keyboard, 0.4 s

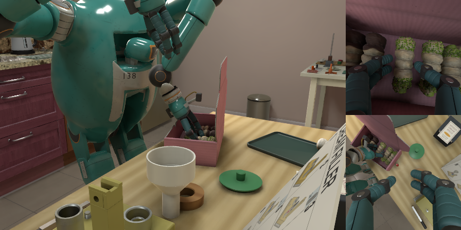R -13 67 721, 36 92 17, 42 0 -91, 28, tips 0 -23 145, 12 22 146, -12 22 146. L 80 371 938, 51 86 -8, -14 -1 -99, 41, tips 0 29 145, 12 -28 147, -12 -29 146. Base. Camera 403, 0 30 95, 100 0 0

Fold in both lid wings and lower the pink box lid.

L> a3 r26 w1 thumb 0 0 1 index 0 -1 0 middle 0 1 0
